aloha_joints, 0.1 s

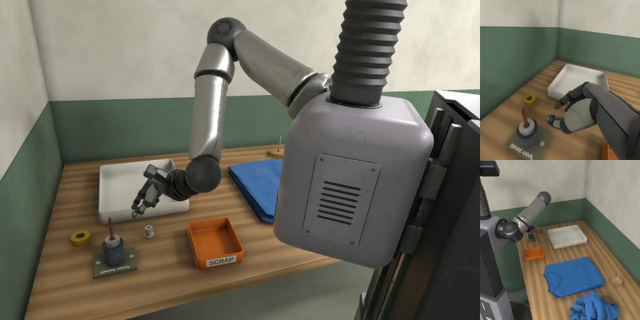R joints 119 20 34 137 31 77 21, 445 -52 126, 52 42 -74, 63 -78 0, 6, tips 13 26 104, 13 52 105, 5 37 61, -8 34 55. Torso joints 814. Base. Camera 68 414 526, 27 -86 -43, -94 -33 7
[2.085, 0.342, 0.592, 2.383, 0.534, 1.352, 0.368, 0.07, 0.013, 0.026, 0.104, 0.013, 0.052, 0.105, 0.005, 0.037, 0.061, -0.008, 0.034, 0.055, 0.814, 0.000, 0.000, 0.000]

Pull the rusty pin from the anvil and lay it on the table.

[2.083, 0.274, 0.685, 2.336, 0.648, 1.368, 0.344, 0.07, 0.013, 0.027, 0.103, 0.013, 0.052, 0.105, 0.005, 0.037, 0.062, -0.008, 0.034, 0.055, 0.814, 0.000, 0.000, 0.000]
